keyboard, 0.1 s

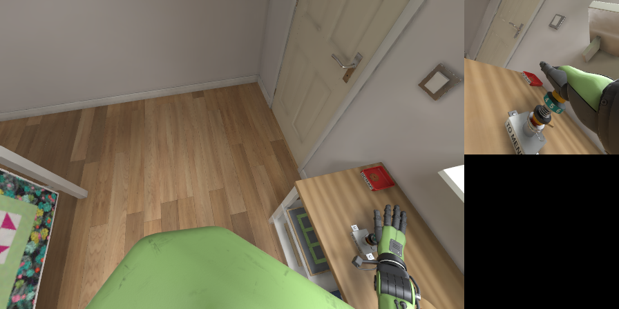R 505 711 111, 27 88 39, 50 -47 72, 28, tips 56 104 75, 26 140 101, 5 153 102, -18 145 98. Base. Camera 789, 0 86 51, 100 0 0

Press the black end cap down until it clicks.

-
